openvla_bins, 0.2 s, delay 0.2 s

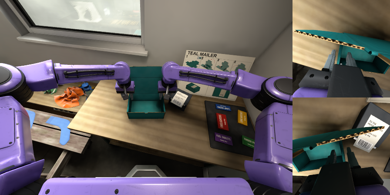R 110 -3 648, 0 54 84, 100 0 0, 36. L -110 -1 648, 0 55 83, 100 0 0, 36. Base. Head 0 52. Camera 635, 0 -62 -79

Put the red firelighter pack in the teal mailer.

128 128 128 128 128 128 98 128 128 128 128 128 128 98 128 128 128 128 128
